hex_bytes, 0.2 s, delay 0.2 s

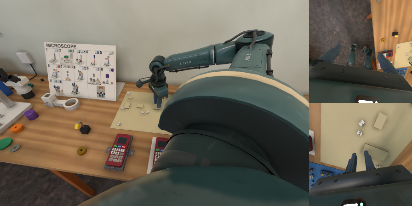R 16 447 475, 0 100 0, -45 0 89, 23. L -423 166 78, 0 100 0, 55 0 84, 110. Base. Head -57 43. Camera 1286, 0 68 73, 100 0 0

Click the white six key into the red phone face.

63B8C78557F88036F8CB0800800800800800800000800800800800800
